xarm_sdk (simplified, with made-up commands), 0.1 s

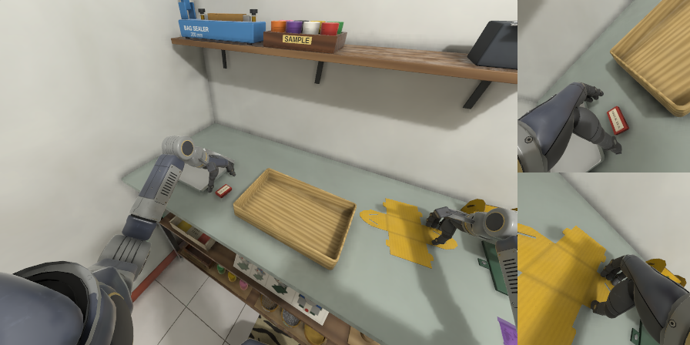R 583 -445 816, 0 0 -100, 99 -15 0, 53, tips 16 13 124, 21 80 125, 4 82 126, -12 76 122, -27 77 109. L 588 293 863, 0 0 -100, -91 42 0, 96, tips 15 12 123, 21 -106 124, 4 -106 125, -13 -107 122, -28 -104 102. Base. Camera 114 22 1372, 73 19 -66, 25 -97 0
right.set_servo_cartesian([582.8, -444.5, 815.6, 179.9, 0.0, 81.4])
right.set_gripper_position(470)
right.move_thumb(16.0, 13.2, 124.2)
right.move_index(21.1, 80.5, 125.2)
right.move_middle(4.0, 82.2, 125.7)
right.move_ring(-12.2, 75.7, 121.8)
right.move_little(-27.5, 77.4, 109.1)
left.set_servo_cartesian([588.0, 293.1, 863.2, -180.0, -0.1, -114.8])
left.set_gripper_position(850)
left.move_thumb(15.0, 12.0, 123.1)
left.move_index(21.1, -105.7, 124.2)
left.move_middle(4.0, -106.2, 125.3)
left.move_ring(-12.5, -106.9, 121.5)
left.move_little(-28.2, -104.4, 102.2)
base.move(0.0, 0.0, 0.0)

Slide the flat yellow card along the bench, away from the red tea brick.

right.set_servo_cartesian([559.7, -443.6, 810.1, 180.0, 0.0, 82.4])
right.set_gripper_position(486)
right.move_thumb(15.0, 11.1, 125.0)
right.move_index(21.1, 80.7, 125.2)
right.move_middle(4.1, 79.4, 125.4)
right.move_ring(-12.3, 75.5, 121.7)
right.move_little(-27.1, 77.6, 108.8)
left.set_servo_cartesian([588.6, 292.7, 862.9, -180.0, -0.1, -114.8])
base.move(0.0, 0.1, 0.0)
